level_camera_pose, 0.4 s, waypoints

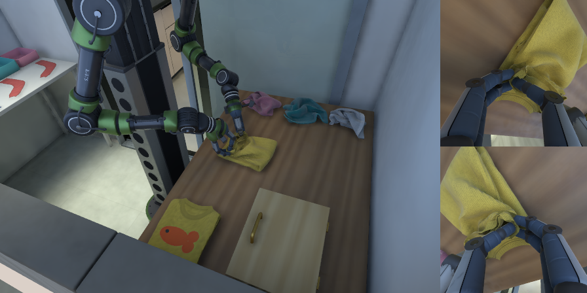R -23 775 782, 34 94 -1, -82 29 -48, 0, tips 0 -5 141, 12 8 145, -12 6 144. L 33 774 885, 19 94 -28, 3 -29 -96, 0, tips 0 6 141, 12 -7 145, -12 -7 144. Base. Camera 813, -5 69 72, 100 7 0
R494694446534594499418529452000t500500500i500500500m500500500 L508694471519594472503471404000t500500500i500500500m500500500 B500500500

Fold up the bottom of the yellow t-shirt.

R493694445533594498418528451000t500495503i500501500m500504501 L508694472520594473502472404000t500505503i500498500m500497501
